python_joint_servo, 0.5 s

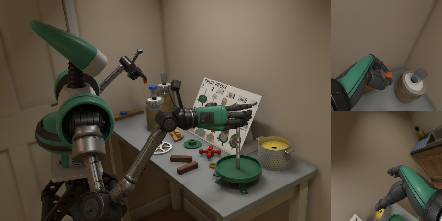R joints -3 47 48 129 -122 55 -93, 469 -426 411, 80 58 -15, 59 -81 7, 96, tips 15 -12 123, 21 106 124, 4 106 125, -13 107 122, -28 104 102. L joints 1 53 35 110 16 -89 98, 437 641 237, 64 14 -76, 21 -98 -1, 7, tips 15 -31 124, 16 -62 125, 7 -45 62, -10 -42 56, -22 -41 51. Torso joints 280. Base. Camera 2 -1362 820, 25 90 -36, 95 -30 -8
right.servo_j([-0.051, 0.813, 0.837, 2.248, -2.121, 0.966, -1.625])
right.gripper.move(0.096)
right.move_thumb(0.015, -0.012, 0.123)
right.move_index(0.021, 0.106, 0.124)
right.move_middle(0.004, 0.106, 0.125)
right.move_ring(-0.013, 0.107, 0.122)
right.move_little(-0.028, 0.104, 0.102)
left.servo_j([0.018, 0.930, 0.609, 1.912, 0.280, -1.562, 1.716])
left.gripper.move(0.007)
left.move_thumb(0.015, -0.031, 0.124)
left.move_index(0.016, -0.062, 0.125)
left.move_middle(0.007, -0.045, 0.062)
left.move_ring(-0.010, -0.042, 0.056)
left.move_little(-0.022, -0.041, 0.051)
torso.move(0.280)
base.move(0.000, 0.000, 0.000)

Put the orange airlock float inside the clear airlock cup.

right.servo_j([-0.050, 0.813, 0.838, 2.249, -2.119, 0.967, -1.626])
left.servo_j([0.445, 1.143, 0.202, 1.660, 0.434, -1.505, 1.721])
left.gripper.move(0.000)
left.move_thumb(0.016, -0.041, 0.121)
left.move_index(0.017, -0.053, 0.123)
left.move_ring(-0.010, -0.043, 0.056)
left.move_little(-0.021, -0.041, 0.051)
